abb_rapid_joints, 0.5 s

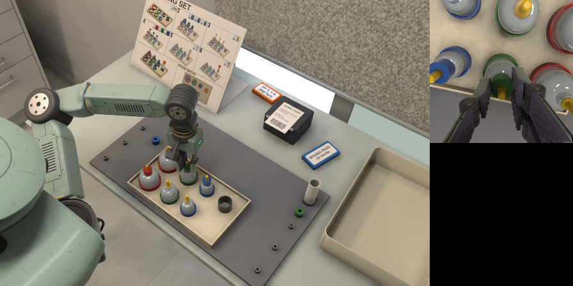R joints -59 108 66 121 62 100 102, 588 -40 95, 1 0 -100, -18 98 0, 23. Torso joints 598. Base. Camera 59 -514 1044, 52 37 -77, 59 -81 0
MoveAbsJ [-59.4,108.2,66.2,120.8,62.1,99.5,102.0], vmax, fine, tool0;
g_MoveTo 22.9;
Set_torso [598.0];
Set_base [0.0,0.0,0.0];

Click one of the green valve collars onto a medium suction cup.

MoveAbsJ [-59.6,109.3,65.9,120.2,60.9,99.6,102.5], vmax, fine, tool0;
g_MoveTo 13.0;
Set_base [-0.2,0.2,0.0];
